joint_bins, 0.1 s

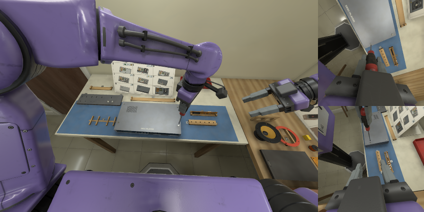R joints 127 101 75 116 -6 -115 -24, 361 -333 258, 2 71 -71, 100 -3 0, 55. L joints 150 -6 58 93 -1 -79 141, 372 -95 225, 0 0 -100, 81 -59 0, 30. Torso joints 665. Base. Head 2 55. Camera 122 2 589, 57 2 -82, 4 -100 0

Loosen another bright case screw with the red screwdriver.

128 128 128 128 128 128 128 149 117 132 135 125 117 121 96 0 128 128 128 128 128 128
